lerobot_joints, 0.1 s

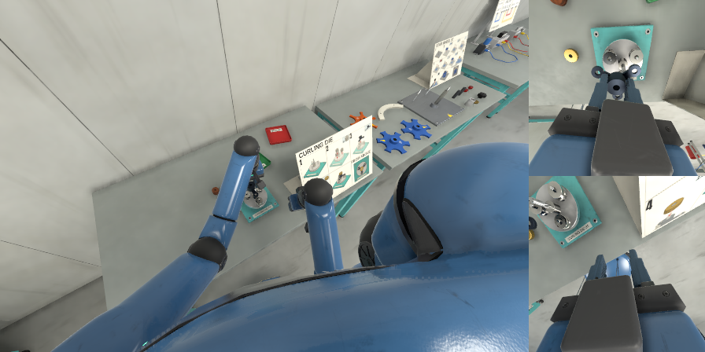R joints 11 -18 145 0 -110 0, 343 -266 160, 29 -5 -96, -19 -98 0, 44. L joints -41 34 80 -1 -112 36, 495 -136 158, 2 0 -100, -7 -100 0, 32. Torso joints 765. Base. Camera 96 -28 820, 52 -22 -83, -39 -92 0
{"right_j1.pos": 10.8, "right_j2.pos": -17.7, "right_j3.pos": 144.6, "right_j4.pos": 0.1, "right_j5.pos": -109.6, "right_j6.pos": 0.0, "right_grip.pos": 47, "left_j1.pos": -40.5, "left_j2.pos": 33.8, "left_j3.pos": 79.6, "left_j4.pos": -0.7, "left_j5.pos": -112.2, "left_j6.pos": 36.0, "left_grip.pos": 35, "t1.pos": 765.5, "forward.pos": 0.0, "left.pos": 0.0, "turn_left.pos": 0.0}

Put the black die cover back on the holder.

{"right_j1.pos": 11.1, "right_j2.pos": -18.3, "right_j3.pos": 145.0, "right_j4.pos": -0.3, "right_j5.pos": -109.4, "right_j6.pos": 0.0, "right_grip.pos": 47, "left_j1.pos": -41.1, "left_j2.pos": 35.8, "left_j3.pos": 74.4, "left_j4.pos": 0.1, "left_j5.pos": -109.7, "left_j6.pos": 36.0, "left_grip.pos": 0, "t1.pos": 765.5, "forward.pos": 0.1, "left.pos": -0.1, "turn_left.pos": 0.0}
